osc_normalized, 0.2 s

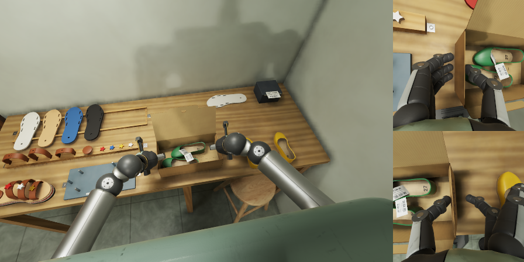R 518 -198 883, 47 -1 -88, -1 -100 1, 29, tips 0 -24 145, 23 99 132, 0 22 147, -23 102 130. L 516 103 877, 51 -23 -83, -7 -97 22, 20, tips 0 20 145, 23 -18 147, 0 -18 147, -23 -18 147. Base. Head -10 56. Camera 124 -13 1629, 55 -10 -83, -17 -99 0

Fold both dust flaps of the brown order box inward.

[0.003, 0.002, 0.000, 0.000, 0.000, 0.000, 0.56, 0.000, 0.000, 0.000, 0.000, 0.000, 0.000, 0.000, 0.000, 0.000, 0.000, 0.000, 0.000, 0.000, 0.000, 0.000, 0.000, 0.000, 0.000, 0.71, 0.000, 0.000, 0.000, 0.000, 0.000, 0.000, 0.000, 0.000, 0.000, 0.000, 0.000, 0.000, 0.000, 0.000, 0.000, 0.000, 0.000]
